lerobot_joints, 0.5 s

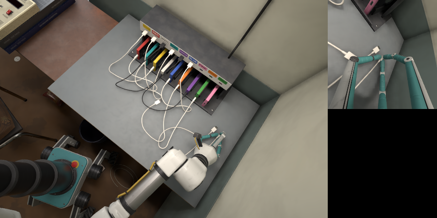R joints -17 20 34 100 26 -42 60, 428 -699 14, 71 -37 -60, -13 -91 40, 7, tips 0 -10 199, 8 5 198, -8 5 199. Torso joints 465. Base. Camera 180 -464 841, 32 3 -95, 33 -94 8
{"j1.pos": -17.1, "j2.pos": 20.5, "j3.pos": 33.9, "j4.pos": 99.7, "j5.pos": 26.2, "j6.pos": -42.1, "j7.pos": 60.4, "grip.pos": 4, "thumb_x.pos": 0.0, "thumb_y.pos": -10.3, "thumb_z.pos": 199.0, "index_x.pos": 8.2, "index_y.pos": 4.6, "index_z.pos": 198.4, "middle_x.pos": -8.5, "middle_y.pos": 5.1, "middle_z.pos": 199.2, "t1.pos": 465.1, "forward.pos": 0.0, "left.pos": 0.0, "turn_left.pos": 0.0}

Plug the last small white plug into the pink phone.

{"j1.pos": -17.2, "j2.pos": 20.3, "j3.pos": 33.9, "j4.pos": 99.7, "j5.pos": 26.2, "j6.pos": -41.9, "j7.pos": 60.3, "grip.pos": 0, "thumb_x.pos": 0.0, "thumb_y.pos": -3.9, "thumb_z.pos": 196.9, "index_x.pos": 3.6, "index_y.pos": 1.9, "index_z.pos": 197.5, "middle_x.pos": -3.0, "middle_y.pos": 0.0, "middle_z.pos": 197.4, "t1.pos": 465.1, "forward.pos": 0.1, "left.pos": 0.1, "turn_left.pos": 0.0}
